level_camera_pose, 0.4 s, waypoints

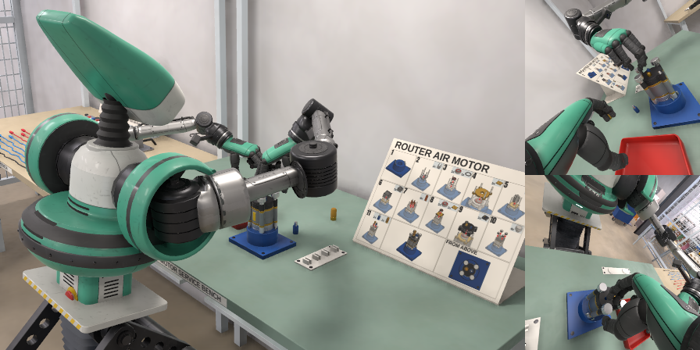R 38 561 1435, 1 100 0, -100 1 -2, 28, tips 14 25 124, 23 68 125, 6 69 126, -10 40 66, -22 39 60. L -22 601 1601, 32 94 -12, -86 34 38, 68, tips 15 -5 125, 24 -88 125, 6 -88 125, -10 -40 66, -22 -39 60. Base. Camera 722, 0 34 94, 100 -1 0
R509640609501600500400501498028t500500500i500500500m500500500r500500500l500500500 L495650650532594488414534538068t500500500i500500500m500500500r500500500l500500500 B500500500

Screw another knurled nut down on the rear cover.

R509641609501600499415500448028r500500499 L494650650532594487414534538068t500501500
